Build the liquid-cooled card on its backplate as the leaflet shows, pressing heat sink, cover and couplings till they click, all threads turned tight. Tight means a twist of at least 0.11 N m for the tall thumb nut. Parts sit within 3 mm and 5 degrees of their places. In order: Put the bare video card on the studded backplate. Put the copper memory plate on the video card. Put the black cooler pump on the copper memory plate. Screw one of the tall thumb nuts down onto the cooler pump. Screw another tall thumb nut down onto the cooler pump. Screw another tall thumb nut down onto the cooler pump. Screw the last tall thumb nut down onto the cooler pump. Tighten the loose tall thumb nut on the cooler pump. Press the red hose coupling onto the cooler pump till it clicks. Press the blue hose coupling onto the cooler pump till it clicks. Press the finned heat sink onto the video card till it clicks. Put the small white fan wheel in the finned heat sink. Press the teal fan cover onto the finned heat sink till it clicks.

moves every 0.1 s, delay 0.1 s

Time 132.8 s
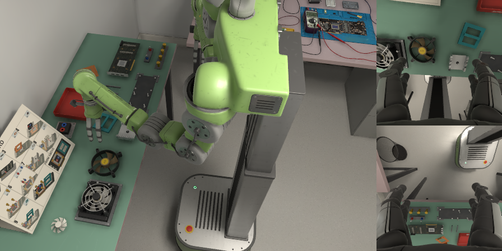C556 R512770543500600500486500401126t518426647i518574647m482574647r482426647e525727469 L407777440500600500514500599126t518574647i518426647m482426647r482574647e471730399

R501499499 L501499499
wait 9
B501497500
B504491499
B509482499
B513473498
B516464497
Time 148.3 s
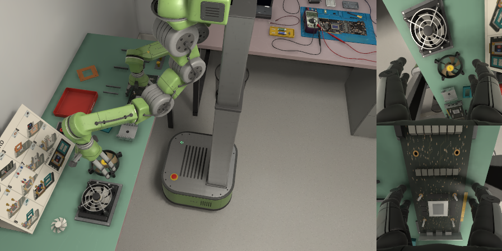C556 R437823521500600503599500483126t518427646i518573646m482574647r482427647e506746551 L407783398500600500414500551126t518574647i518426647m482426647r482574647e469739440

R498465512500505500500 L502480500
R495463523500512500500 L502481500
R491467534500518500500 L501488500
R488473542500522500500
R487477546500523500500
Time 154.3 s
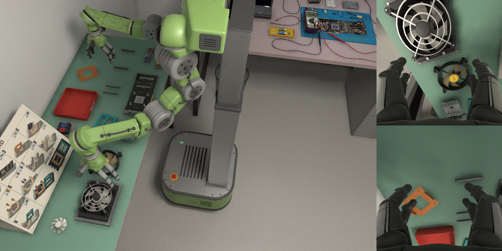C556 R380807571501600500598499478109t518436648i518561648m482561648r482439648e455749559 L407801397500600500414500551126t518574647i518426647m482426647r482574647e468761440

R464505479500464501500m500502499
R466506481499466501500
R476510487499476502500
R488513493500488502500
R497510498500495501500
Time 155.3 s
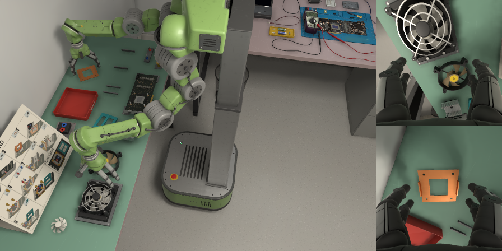C556 R360814560500600500591500542116t518434647i518566647m482566647r482434647e436739555 L407801397500600500414500551126t518574647i518426647m482426647r482574647e468761440

hold
R501507501e499508500
R501515501500500501500e498509500
R501518501
R500515501500501501500
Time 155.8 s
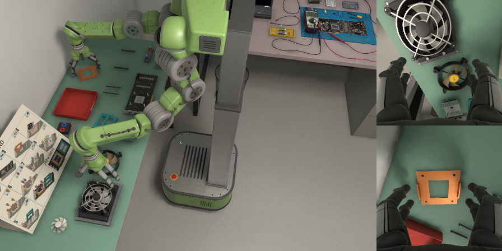C556 R360818560500600500591500542116t518434647i518566647m482566647r482434647e436742555 L407802397500600500414500551126t518574647i518426647m482426647r482574647e468762439

R501510500
hold
hold
hold
hold
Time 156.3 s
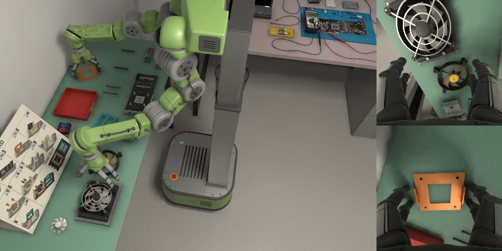C556 R360822560499600500591501541116t518434647i518566647m482566647r482434647e435742555 L407801397500600500414500551126t518574647i518426647m482426647r482574647e468762439

Rt500504500i500498500m500498500r500502500
Rt500509500i500492500m500492500r500507500
Rt500512500i500488500m500488500r500511500
Rt500509500i500489500m500489500r500511500
Rt500506500i500495500m500496500r500509500
Rt500494500i500498500r500501500
Rt500500501i500490501m500490501r500508501
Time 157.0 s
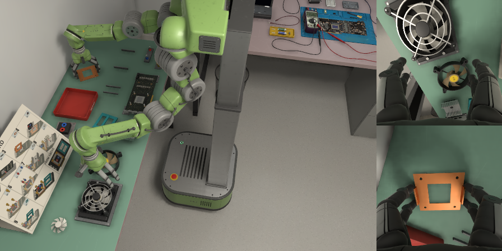C556 R360823560499600500591501541097t518444647i518557646m482557646r482444647e435742555 L407801397500600500414500551126t518574647i518426647m482426647r482574647e468762439

Rt500507502i500481501m500480501r500516501
Rt500513501i500476500m500476500r500524500
Ri500478500
Ri500479500m500479500
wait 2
R501486501
R504473499500499501500
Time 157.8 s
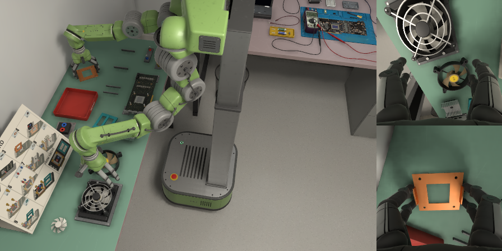C556 R360822560500600500591500541095t518443647i518554647m482554647r482443647e435742555 L407802397500600500414500551126t518574647i518426647m482426647r482574647e468762439

R516469491500495501500
R532473481500489500500
R543482473500485500500
R549493469500482499500
R551499468500481499500
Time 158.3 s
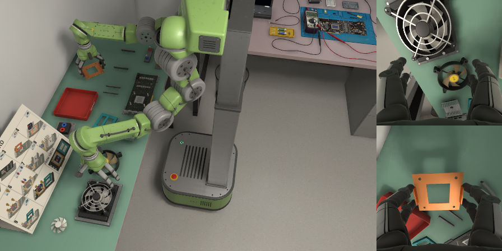C556 R374809551498600500582502557095t518443647i518554647m482554647r482443647e450748552 L407801397500600500414500551126t518574647i518426647m482426647r482574647e468762439

R551500468500481499500
R550501468500482499500
R551501468500482499500
R551500468500481499500
R551500468500481499500
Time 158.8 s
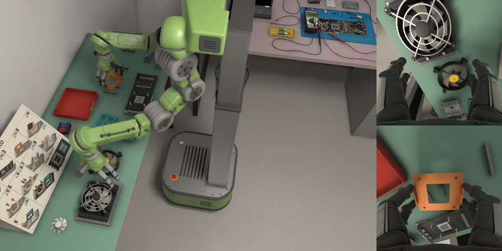C556 R401809533498600500558501582095t518443647i518554647m482554647r482443647e476755546 L407802397500600500414500551126t518574647i518426647m482426647r482574647e468762439

R551500468500481499500
R551500468500481498500
R550501468500482498500
R547503470500483499500
R533508480499488499500
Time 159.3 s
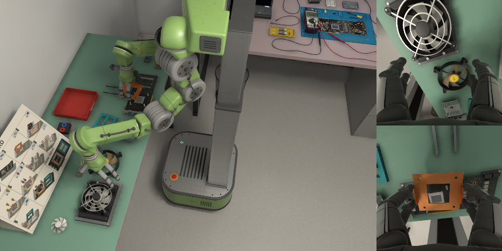C556 R428810516499600500527500596095t518443647i518554647m482554647r482443647e497757547 L407802397500600500414500551126t518574647i518426647m482426647r482574647e468762439

R517513491499494499500
R507511497
R502505499
R501502500
hold
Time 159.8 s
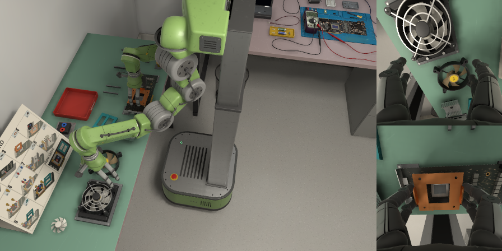C556 R435814512499600500519500598095t518443647i518554647m482554647r482443647e502758549 L407802397500600500414500551126t518574647i518426647m482426647r482574647e467762439

hold
hold
R501500501
hold
hold
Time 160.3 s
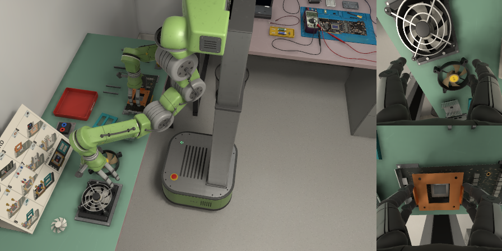C556 R435815512500600500519500598095t518443647i518554647m482554647r482443647e502759549 L407801397500600500414500551126t518574647i518426647m482426647r482574647e467762439

hold
R501499501500499500500
R501499502
R501499503
hold
R501501501
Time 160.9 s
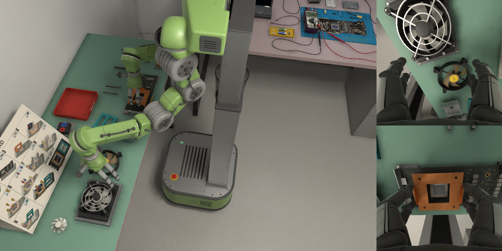C556 R435815512500600500518500598095t518443647i518554647m482554647r482443647e502759549 L407802397500600500414500551126t518574647i518426647m482426647r482574647e467762439

R501503501
R501504501
R501504500
R502505500
R502505501
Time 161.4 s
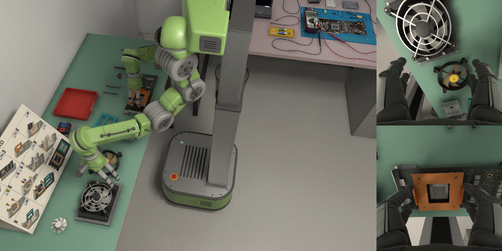C556 R434817512500600500518500598095t518443647i518554647m482554647r482443647e502759549 L407802397500600500414500551126t518574647i518426647m482426647r482574647e467762439

R501504501
R501504501
R501505501
R501505500
R501503500
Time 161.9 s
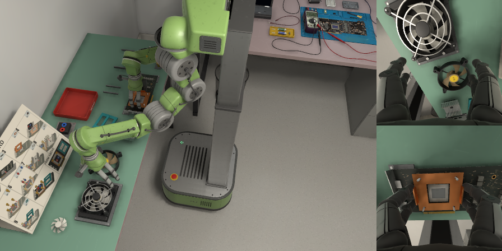C556 R435820513500600500518500598095t518443647i518554647m482554647r482443647e503760549 L407802397500600500414500551126t518574647i518426647m482426647r482574647e467762439

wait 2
R501500501t500506501i500490501m500489501r500513501
Rt500501500i500500501m500500501r500500501
Rt500499500i500501500m500501500r500499500
Rt500498500i500501500m500501500r500498500
Rt500498500i500501500m500501500r500498500
Rt500497500i500502500m500502500r500498500
Rt500496500i500507500m500507500r500495500
Rm500508500r500497500
Rm500508499
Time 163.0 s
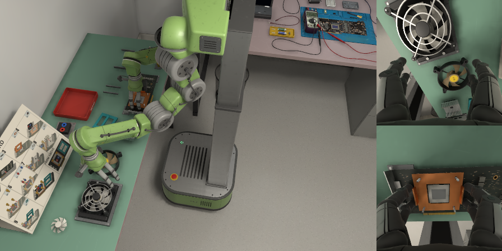C556 R435821512500600500518500598104t518438647i518558647m482558647r482439647e503761549 L407802397500600500414500551126t518574647i518426647m482426647r482574647e467762439

Rt500500499m500503499
Rm500500499
Rm500498500
hold
hold
R501489500
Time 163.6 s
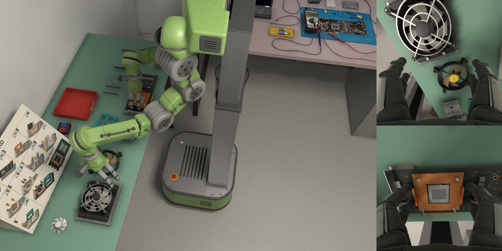C556 R435821512500600500518500598110t518437646i518563647m482563646r482437647e503761549 L407802397500600500414500551126t518574647i518426647m482426647r482574647e467762439

R501478500
R501468500
R501463501
R501467501e496491498
R501475501e496497498
